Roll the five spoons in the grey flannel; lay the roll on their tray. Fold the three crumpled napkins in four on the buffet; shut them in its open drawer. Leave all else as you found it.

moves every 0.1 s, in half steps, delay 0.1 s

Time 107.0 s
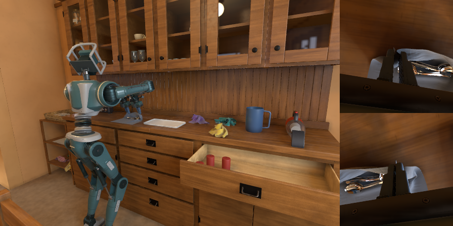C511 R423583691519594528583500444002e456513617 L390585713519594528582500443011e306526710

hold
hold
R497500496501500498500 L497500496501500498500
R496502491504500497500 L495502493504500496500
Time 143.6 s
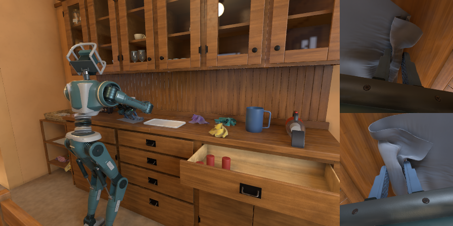C511 R414592687533581549455559433024e452555611 L391593704532581549545442568018e307535709

R500496500517500488497e494526486 L499498502517500488497
R500498500511500492500 L500498500511500492500
R500500500504500496497 L502498501506500496497
hold
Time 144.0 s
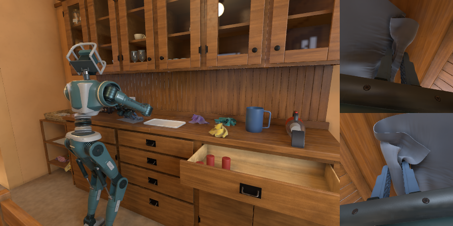C511 R414592687539572558460570440019e451559608 L391592705538572558539431561015e306536709

R500500500500500500497 L500500500
hold
hold
R502502501499500502497
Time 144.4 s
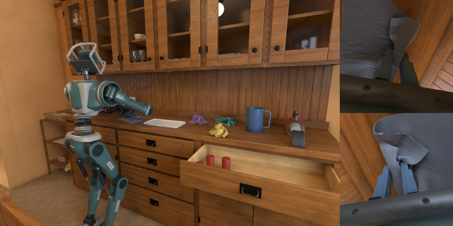C511 R414591687539571558460570440017e451559608 L391592705538572558540430560014e307536709

hold
hold
R500506500498498499510 L500502500497500501509
R502508501497498501500
